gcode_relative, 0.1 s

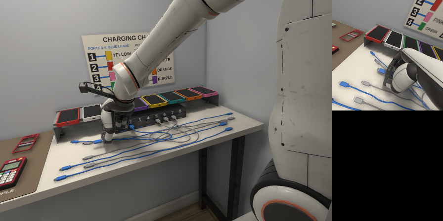R 555 263 17, -3 32 -95, 100 -2 -4, 0, tips 25 63 155, 26 81 155, 9 62 93, -14 58 83, -30 58 75. Base. Camera -71 268 343, 87 -34 -36, -39 -92 -7

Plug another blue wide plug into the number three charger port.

G91 G1 X0.0 Y0.0 Z0.0 A0.0 B0.0 C0.0 S0.5
M100 (middle) 0.0 1.0 -1.4
M100 (ring) 0.0 0.2 -1.3
M100 (little) -0.1 0.3 -1.0
